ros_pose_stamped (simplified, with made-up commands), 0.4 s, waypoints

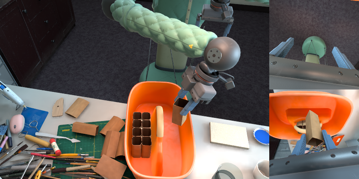R 978 38 261, 16 -34 -93, 92 40 1, 44. L 579 135 286, 0 0 -100, 0 -100 0, 110. Camera 1423 -25 797, -66 -13 -74, -20 98 0
right_pose: {position: {x: 0.9783, y: 0.0380, z: 0.2606}, orientation: {x: 0.540, y: 0.820, z: -0.099, w: 0.164}}
right_gripper: {position: 0.0439}
left_pose: {position: {x: 0.5794, y: 0.1351, z: 0.2863}, orientation: {x: -1.000, y: -0.001, z: 0.001, w: 0.000}}
left_gripper: {position: 0.1100}

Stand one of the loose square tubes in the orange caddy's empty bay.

right_pose: {position: {x: 0.9800, y: 0.0411, z: 0.1615}, orientation: {x: 0.520, y: 0.822, z: -0.127, w: 0.195}}
right_gripper: {position: 0.0424}
left_pose: {position: {x: 0.5792, y: 0.1351, z: 0.2864}, orientation: {x: -1.000, y: -0.001, z: 0.001, w: 0.000}}
